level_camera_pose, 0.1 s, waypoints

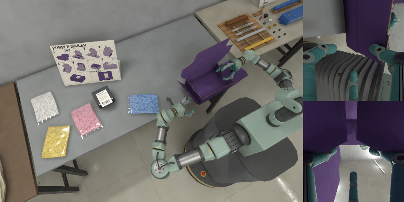R 496 1067 733, -86 17 -49, 35 -50 -79, 72, tips 0 -45 147, 37 21 146, -38 22 147. L 238 1082 490, 70 48 54, 9 -80 59, 73, tips 0 44 147, 39 -22 146, -39 -22 147. Base. Camera 1978, 0 90 43, 100 0 0
R624767433414517451535450421072t500500500i500500500m500500500 L560771372570548554509420559073t500500500i500500500m500500500 B500500500

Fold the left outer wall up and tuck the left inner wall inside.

R624771434414514451537450421087t500494500i519494499m499500500 L561769376569553549523419554074t500501500
